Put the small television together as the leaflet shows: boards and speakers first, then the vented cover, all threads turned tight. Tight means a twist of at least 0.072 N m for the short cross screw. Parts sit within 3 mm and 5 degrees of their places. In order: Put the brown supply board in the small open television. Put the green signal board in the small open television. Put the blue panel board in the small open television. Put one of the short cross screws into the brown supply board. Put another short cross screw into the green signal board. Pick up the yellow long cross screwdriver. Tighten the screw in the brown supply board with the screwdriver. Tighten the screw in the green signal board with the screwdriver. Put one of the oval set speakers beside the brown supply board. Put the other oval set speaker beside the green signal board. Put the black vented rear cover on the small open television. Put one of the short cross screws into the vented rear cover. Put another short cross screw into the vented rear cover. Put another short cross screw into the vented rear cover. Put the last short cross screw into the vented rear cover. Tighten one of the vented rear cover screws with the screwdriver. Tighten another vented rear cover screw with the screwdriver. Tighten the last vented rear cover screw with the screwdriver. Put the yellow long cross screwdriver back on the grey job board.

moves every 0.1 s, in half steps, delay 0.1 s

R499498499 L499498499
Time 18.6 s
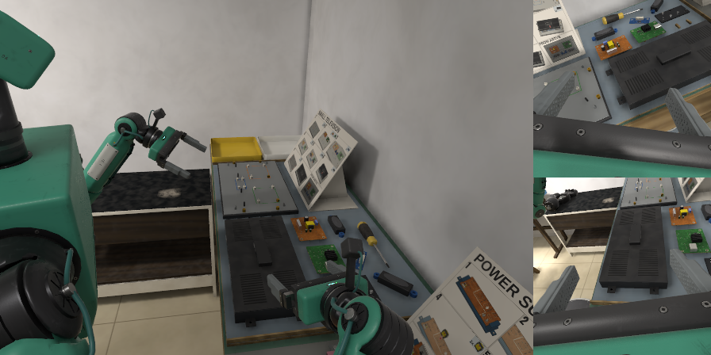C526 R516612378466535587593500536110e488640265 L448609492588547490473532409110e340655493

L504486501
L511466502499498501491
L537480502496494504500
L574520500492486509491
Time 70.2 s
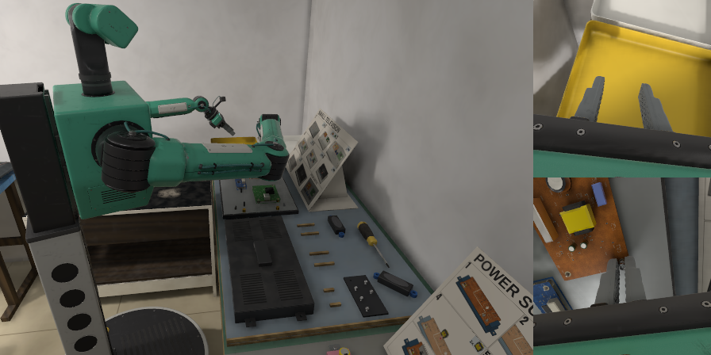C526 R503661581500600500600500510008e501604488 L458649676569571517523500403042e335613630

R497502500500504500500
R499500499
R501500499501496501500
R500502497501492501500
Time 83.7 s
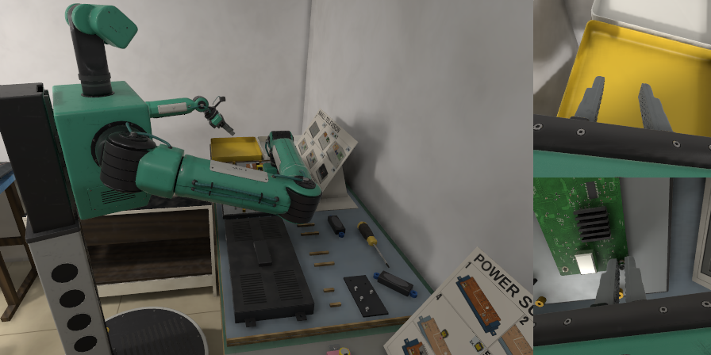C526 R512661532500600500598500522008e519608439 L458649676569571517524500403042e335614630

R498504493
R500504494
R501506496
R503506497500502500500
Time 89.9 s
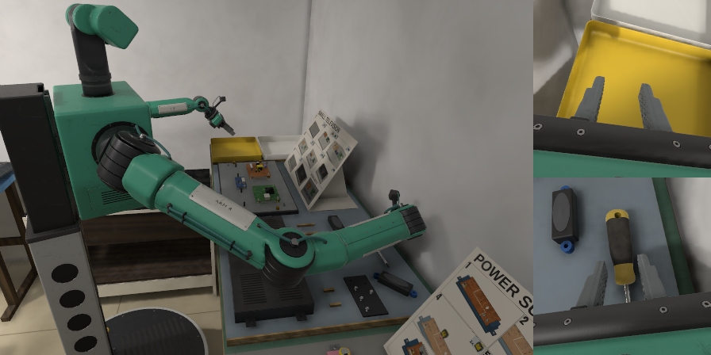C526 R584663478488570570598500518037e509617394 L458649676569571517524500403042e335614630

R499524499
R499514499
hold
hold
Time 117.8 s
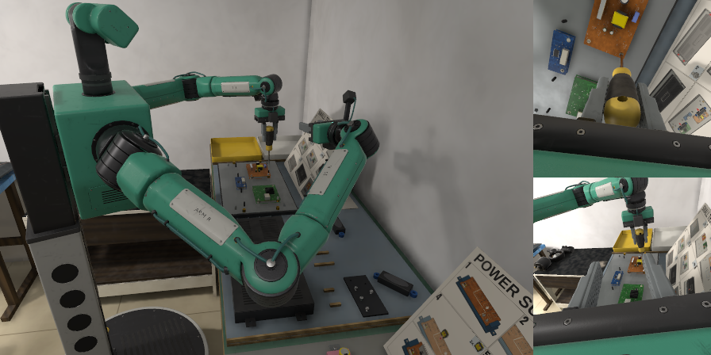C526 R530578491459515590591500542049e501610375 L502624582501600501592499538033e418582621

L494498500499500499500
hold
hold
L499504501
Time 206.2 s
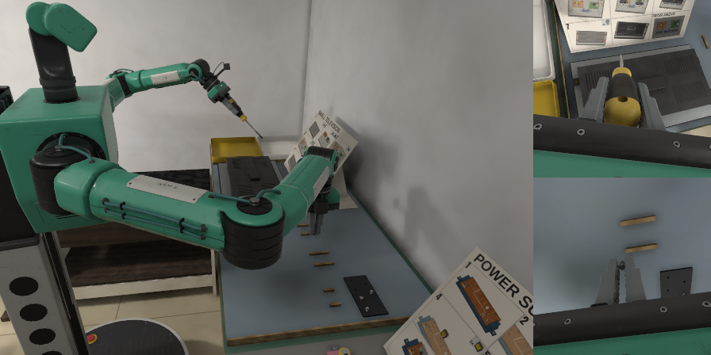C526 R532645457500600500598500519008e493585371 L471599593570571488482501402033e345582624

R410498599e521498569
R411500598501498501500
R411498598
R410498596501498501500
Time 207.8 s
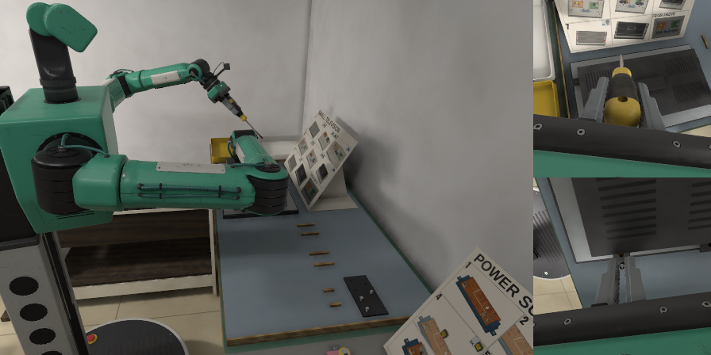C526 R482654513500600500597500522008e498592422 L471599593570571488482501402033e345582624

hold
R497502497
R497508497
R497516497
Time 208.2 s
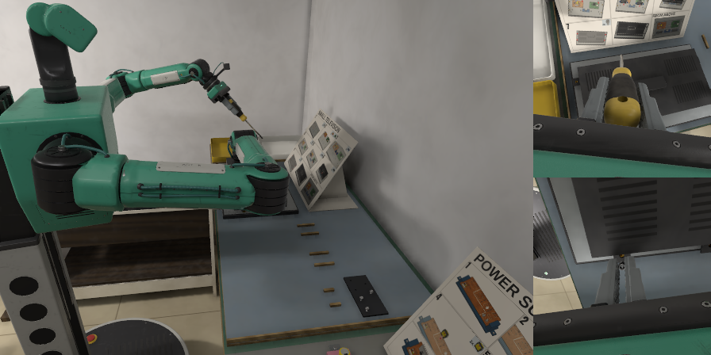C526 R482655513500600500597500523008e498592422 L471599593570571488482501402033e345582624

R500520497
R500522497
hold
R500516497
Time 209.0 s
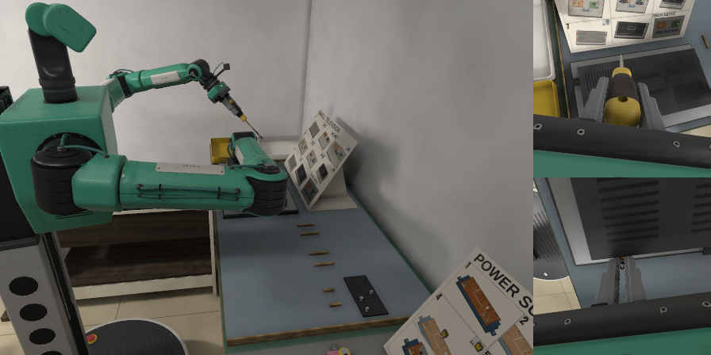C526 R482656513500600501597500523008e498593422 L471599593570571488482501402033e346582624

R496504496
R497504494
R498504493
R500504494
R503504497
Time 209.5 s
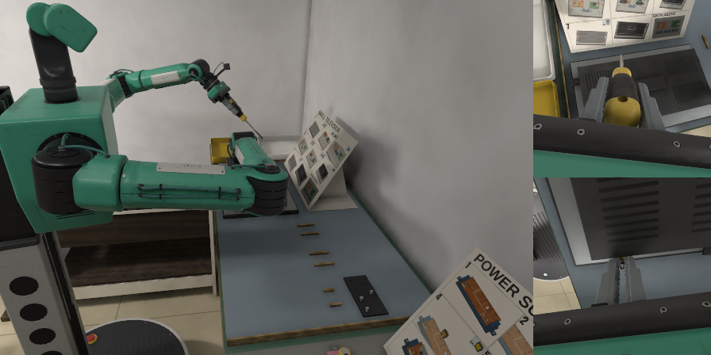C526 R482656513500600501597500523008e498593422 L471599593570571488482501402033e345582624

R501504499500504500500
R500504500500506500500
R496504499500508500500
R494506497500510500500
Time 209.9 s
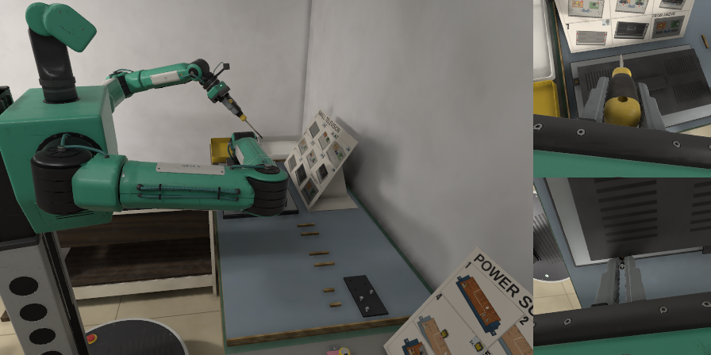C526 R482656513500600501598500520008e498593422 L471599593570571488482501402033e345582624

R496504496500510500500
R497502494499508501500
R500496494500508500500
R500500497500508500500
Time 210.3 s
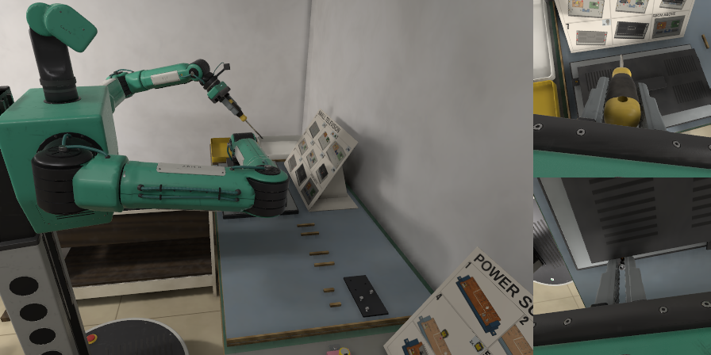C526 R482657513500600500599500514008e498593422 L471599593570571488482501402033e345582624

hold
R500500500500502500500
hold
hold
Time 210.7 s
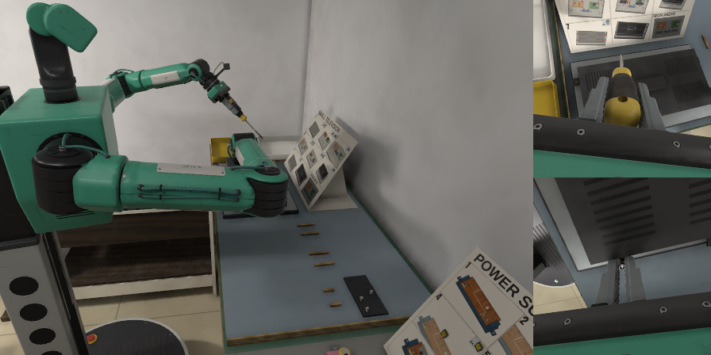C526 R482657513500600500599500510008e498594422 L471599593570571488482501402033e345582624

R497504497
R497508497500498500500
R498506496500486500500
R501502496501476499500
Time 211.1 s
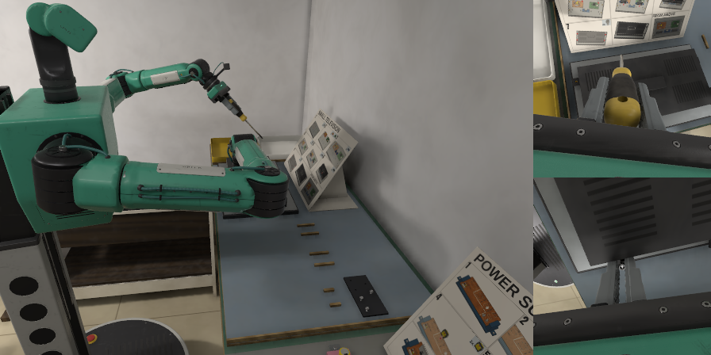C526 R482658513500600500599500512008e498594422 L471599593570571488482501402033e345582624

R500500497501480499500
R498498496500492500500
hold
hold
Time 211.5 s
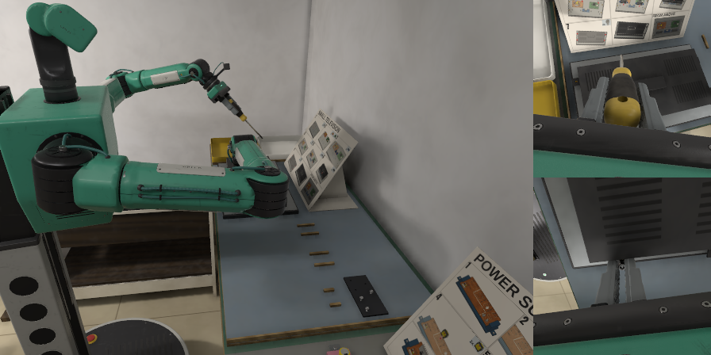C526 R482658513500600501597500523008e498594422 L471599593570571488482501402033e345582624

R499500499
R499504499
R499508499
R500508497
R501506499
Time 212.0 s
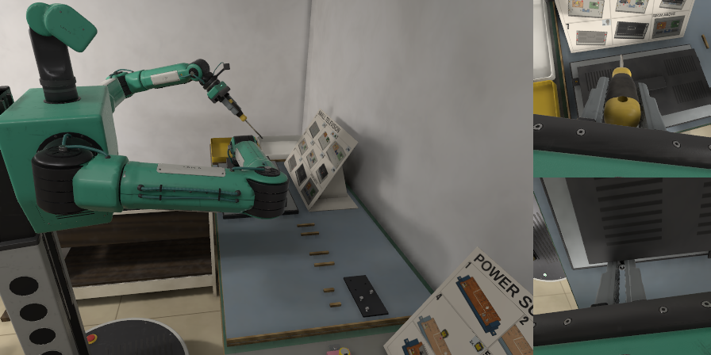C526 R482660513500600500597500523008e498595422 L471599593570571488482501402033e345582624

R499504499
R496504499
R496504496
R496506496
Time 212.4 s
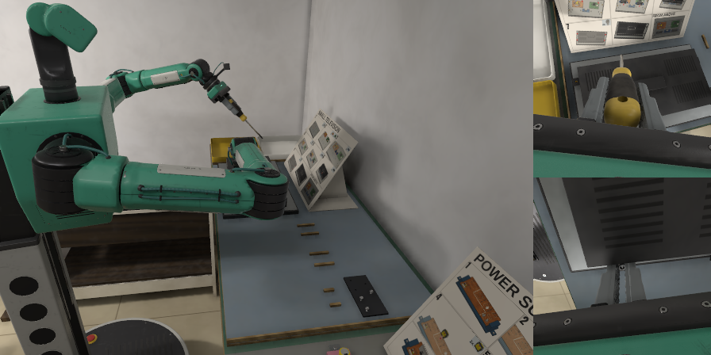C526 R482661513500600500597500523008e498595422 L471599593570571488482501402033e345582624

R498504496
R500504494
R501504496
R503504497
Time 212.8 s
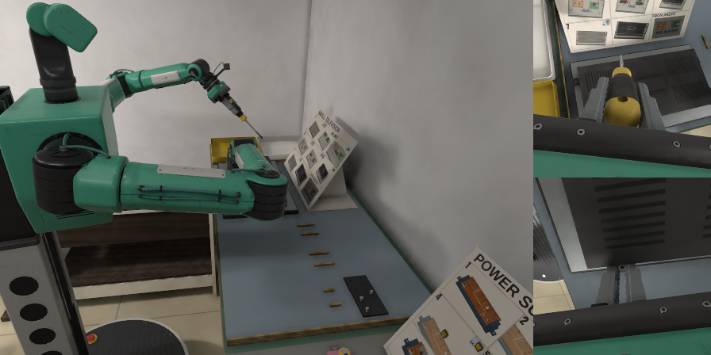C526 R482662513500600501597500523008e498596422 L471599593570571488482501402033e345582624

R501504499500504500500
R500506500500508500500
R499504499500508500500
R497504497500508500500
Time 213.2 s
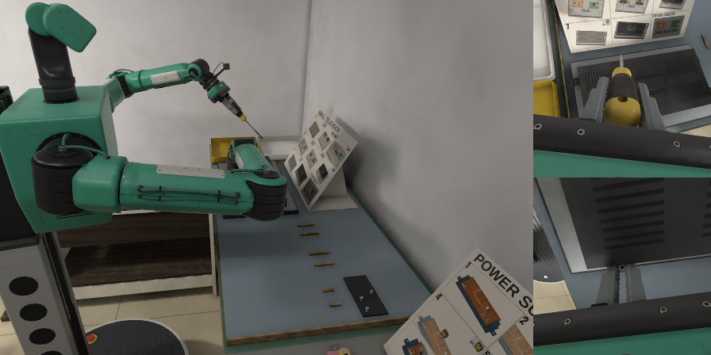C526 R482662513500600501598500520008e497596422 L471599593570571488482501402033e345582624

R497504494500508500500
R497502494500510500500
R498502496500510500500
R500502497500508500500
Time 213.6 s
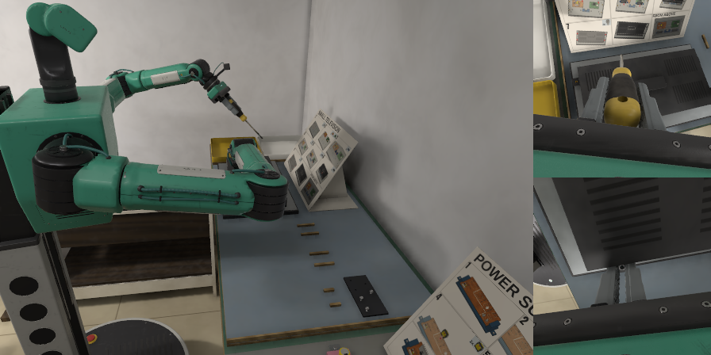C526 R482662513500600501599500514008e498596422 L471599593570571488482501402033e345582624

hold
R500502497500502500500
hold
hold
R500498497500500500510
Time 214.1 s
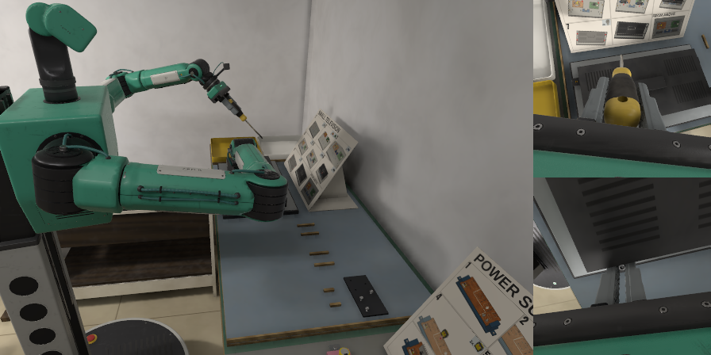C526 R482662513500600501599500510008e497596422 L471599593570571488482501402033e345582624

hold
hold
hold
R497490497
R497474497
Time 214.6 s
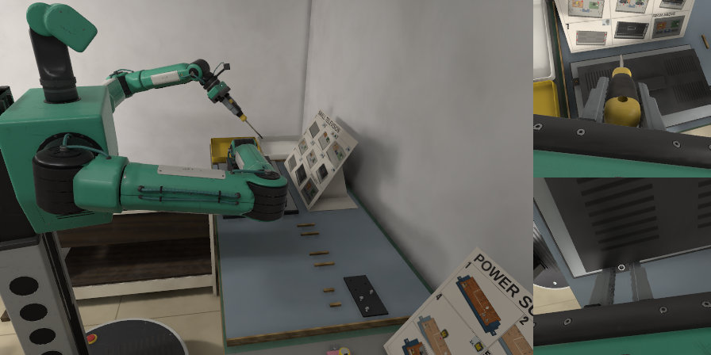C526 R482662513500600501599500510018e498596422 L471599593570571488482501402033e345582624

R500458497
R501446496
R518450478
R548464446
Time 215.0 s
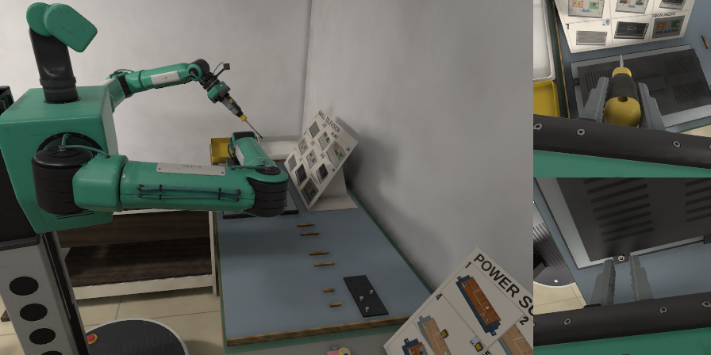C526 R482654513500600501599500510018e498592421 L471599593570571488482501402033e345582624

R574482418500498500500
R586492405
R590496404500498500500
R590498404
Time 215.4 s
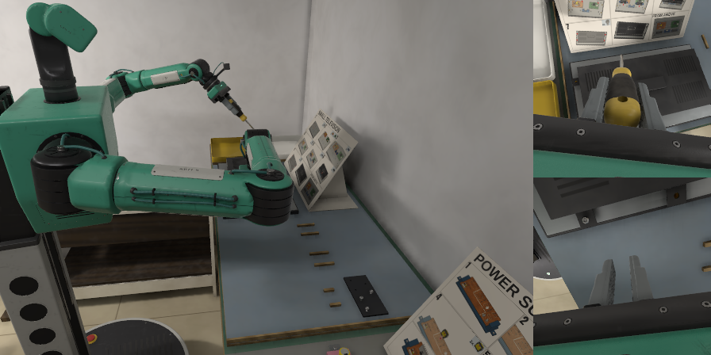C526 R495650499500600501599500511018e499589406 L471599593570571488482501402033e345582624

R590498404499498499500
R590498404
R592498402499498499500
R592500402
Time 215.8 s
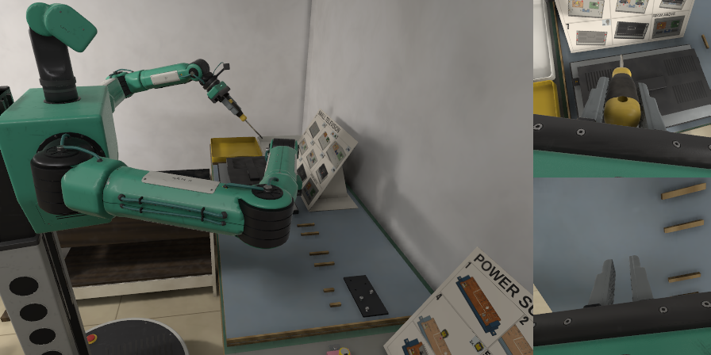C526 R515649479500600501599500513018e498589388 L471599593570571488482501402033e345582624

R590500404500498500503
R590498404500498500500e487490455
R590498404499498499500
R590498404499498499500
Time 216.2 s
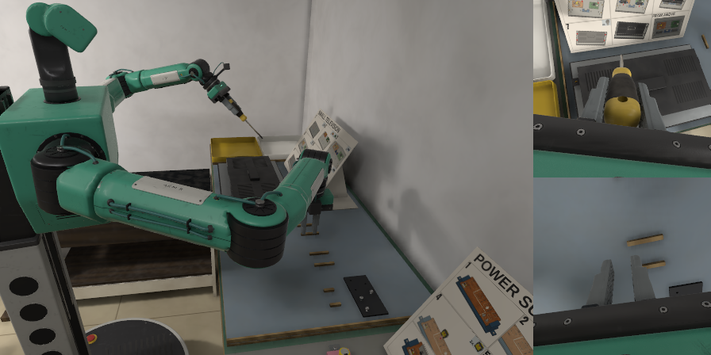C526 R534650459500600501599500514021e494588375 L471599593570571488482501402033e345582624

R590498404499498499500
R590498404
R587500404500498500500
R586500405500496500500
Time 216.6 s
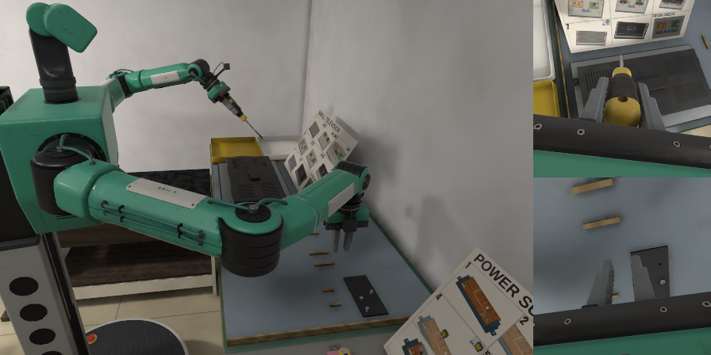C526 R553649439500600500599500515021e492587369 L471599593570571488482501402033e345582624

R574516421
R549542447
R525556474
R508550491
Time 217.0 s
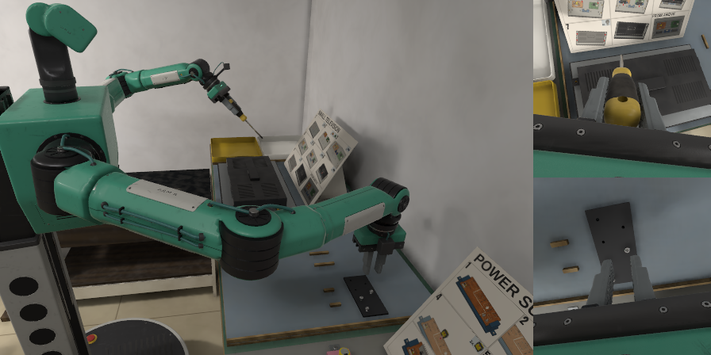C526 R568654423499600500599501517021e492589370 L471599593570571488482501402033e345582624

R500532500
hold
R497500500
hold
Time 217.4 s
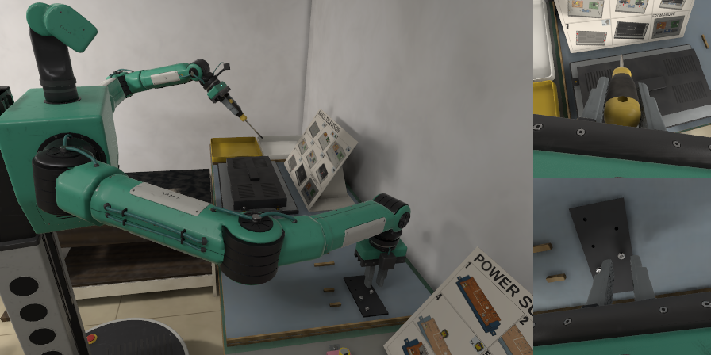C526 R569661422499600500599501517021e493592371 L471599593570571488482501402033e345582624

hold
R499514499
R497528500499500499500
R497532500
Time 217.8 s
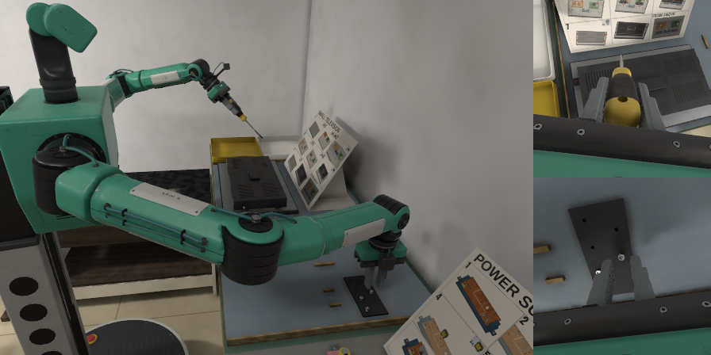C526 R569664422500600500599500517021e493594371 L471599593570571488482501402033e345582624

R497524500
R497514497
hold
hold
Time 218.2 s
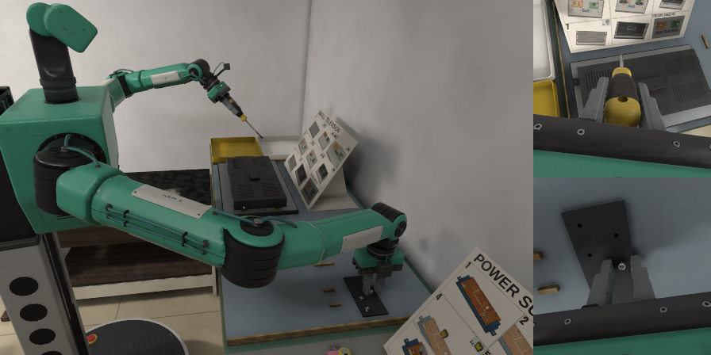C526 R569668422500600499599500517021e493595372 L471599593570571488482501402033e345582624

R497498500501500499479
hold
R499498499
hold
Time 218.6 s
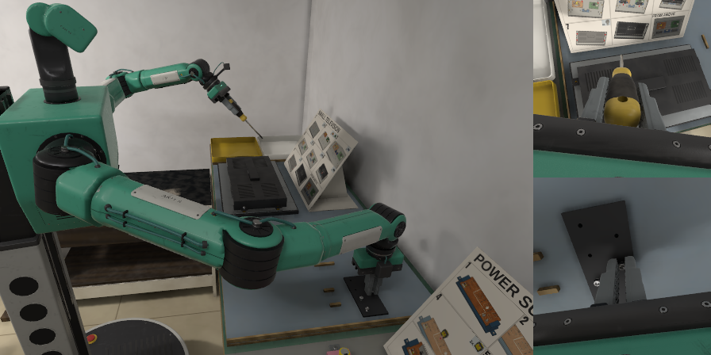C526 R569668422501600500599499517008e492595371 L471599593570571488482501402033e345582624

hold
hold
R497474500
R497446500
R496414502
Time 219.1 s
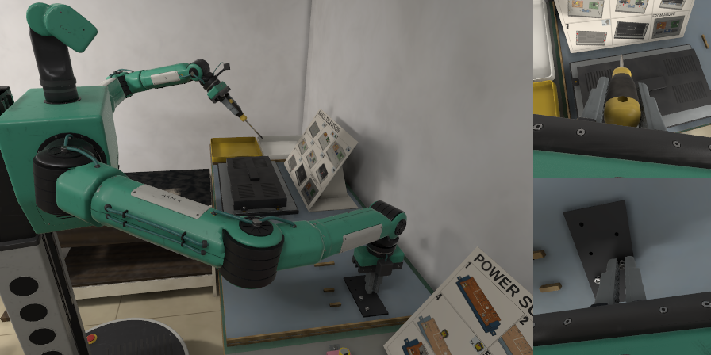C526 R569665422501600500599499517008e492595371 L471599593570571488482501402033e345582624

R489400512
R472410545e507460510
R452440578499498501500e509470520
R437470600 Le507502501
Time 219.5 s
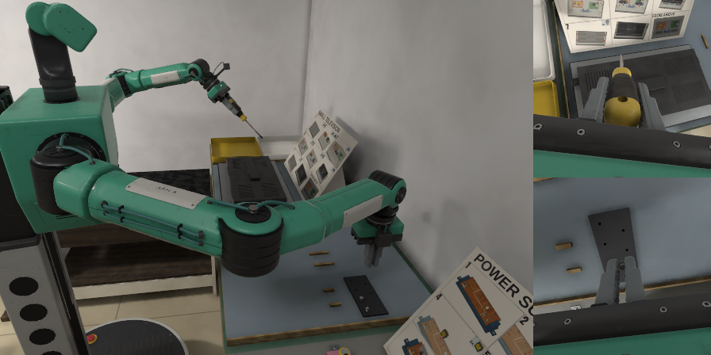C526 R565647429501600500599499517008e492587370 L471599593570571488482501402033e345582624

R431490606500498503500
R431494611501498501500
R430502607501498501500
R431498608
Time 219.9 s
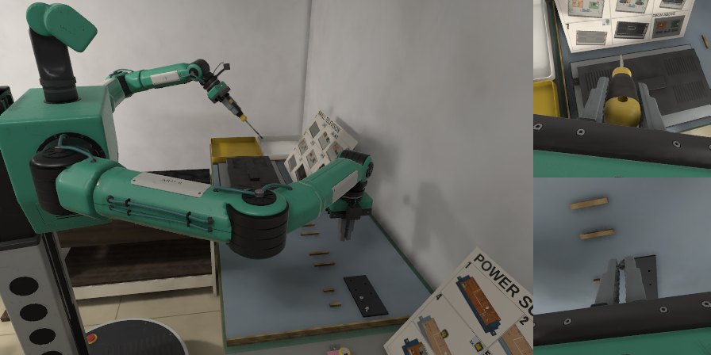C526 R552645451500600499598500519008e495584376 L471599593570571488482501402033e345582624

R431500608501498501500
R431500608
R430498610500498500500
R431498608500498500500
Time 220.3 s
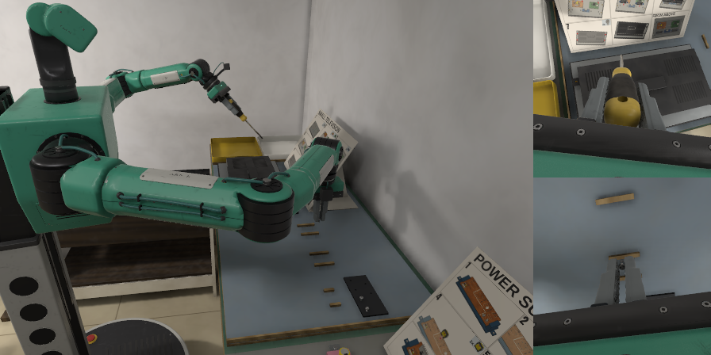C526 R538645474500600499598500520008e498585388 L471599593570571488482501402033e345582624

R431498608503496500500
R431498606
R430498607
R433498607500498500500
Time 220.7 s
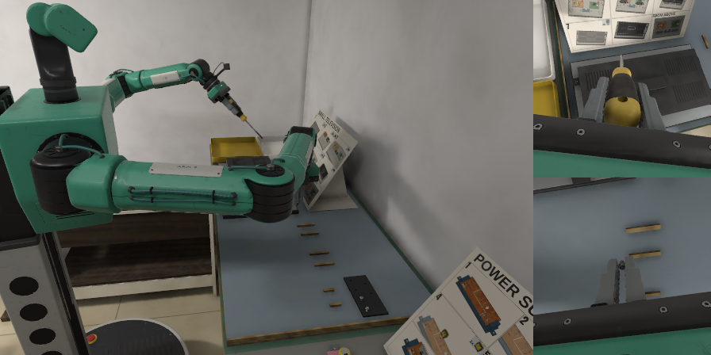C526 R524645497500600500598500522008e500585405 L471599593570571488482501402033e345582624

R435502601
R450520577
R468538549
R485544522
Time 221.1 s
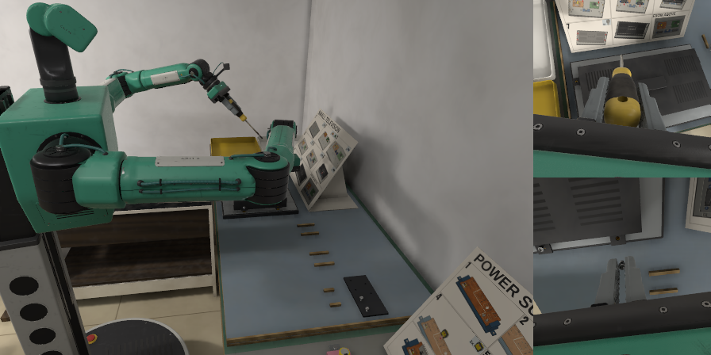C526 R512648516500600499597500522008e498587424 L471599593570571488482501402033e345582624

R493536504
R498520496
hold
hold
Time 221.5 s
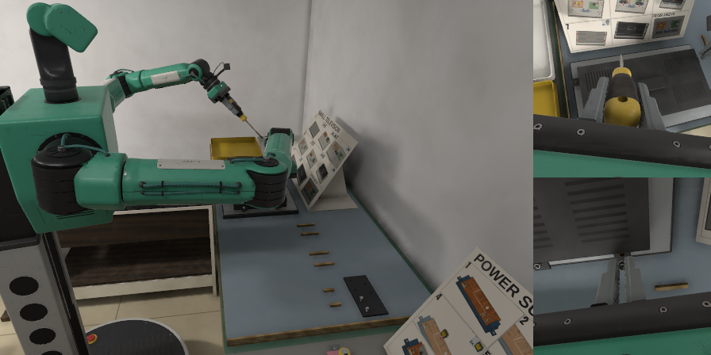C526 R511654518500600500597500522008e497591427 L471599593570571488482501402033e345582624

hold
hold
R498502496
R498508496
R498518496
